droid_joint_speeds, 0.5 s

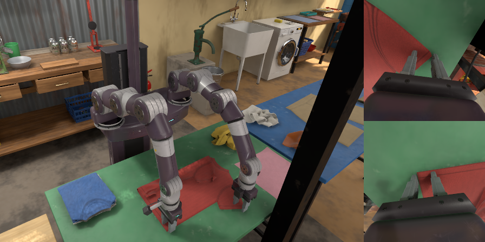R joints -4 70 -9 102 0 18 -86, 480 -158 814, 0 0 -100, -100 0 0, 35. L joints -4 68 17 54 0 41 -86, 575 149 815, 1 0 -100, 100 0 1, 38. Torso joints 760. Base. Camera 981 -538 1709, -65 53 -55, 60 80 6

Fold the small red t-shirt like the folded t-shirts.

[0.00, 0.00, 0.00, 0.00, 0.02, 0.00, -0.02, 0.64, 0.00, 0.02, -0.01, -0.02, 0.00, 0.02, 0.02, 0.59, 0.000, 0.000, 0.000, 0.000]
